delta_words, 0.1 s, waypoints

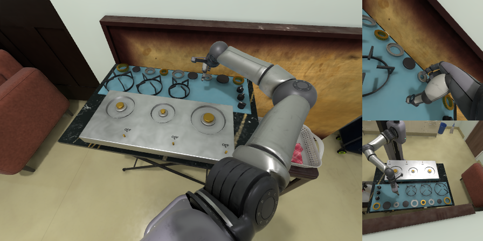R 111 460 611, -16 99 1, 12 0 99, 44, tips 13 1 104, 13 78 105, 5 36 63, -8 34 55. Base. Head -40 55. Camera 1293, 0 82 57, 100 0 0

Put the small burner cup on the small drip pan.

R right 31 down 31 away 59 tipaway 2 cw 19 tipleft 4 close 1i500500500m500500500r500500500 B501500500 E501500
